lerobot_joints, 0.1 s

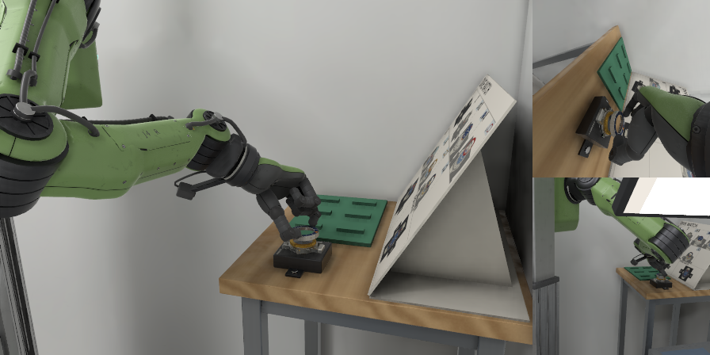R joints -34 61 138 -55 10, 385 -339 50, 38 -55 -75, 83 56 0, 24, tips 17 19 107, 17 73 108, 6 44 63, -10 43 55. Torso joints 715. Base. Camera 58 -939 331, 38 89 -27, 92 -40 -3
{"j1.pos": -33.6, "j2.pos": 61.4, "j3.pos": 138.2, "j4.pos": -54.6, "j5.pos": 9.6, "grip.pos": 25, "thumb_x.pos": 16.8, "thumb_y.pos": 19.5, "thumb_z.pos": 106.7, "index_x.pos": 16.6, "index_y.pos": 73.3, "index_z.pos": 107.6, "middle_x.pos": 6.5, "middle_y.pos": 44.5, "middle_z.pos": 63.0, "ring_x.pos": -10.3, "ring_y.pos": 42.9, "ring_z.pos": 55.3, "t1.pos": 714.7, "forward.pos": 0.0, "left.pos": 0.0, "turn_left.pos": 0.0}

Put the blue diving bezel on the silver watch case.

{"j1.pos": -33.8, "j2.pos": 61.0, "j3.pos": 137.4, "j4.pos": -53.7, "j5.pos": 9.5, "grip.pos": 9, "thumb_x.pos": 17.2, "thumb_y.pos": 25.2, "thumb_z.pos": 104.8, "index_x.pos": 17.7, "index_y.pos": 66.7, "index_z.pos": 105.4, "middle_x.pos": 6.5, "middle_y.pos": 44.5, "middle_z.pos": 62.9, "ring_x.pos": -10.3, "ring_y.pos": 42.9, "ring_z.pos": 55.3, "t1.pos": 714.8, "forward.pos": 0.0, "left.pos": 0.0, "turn_left.pos": 0.0}
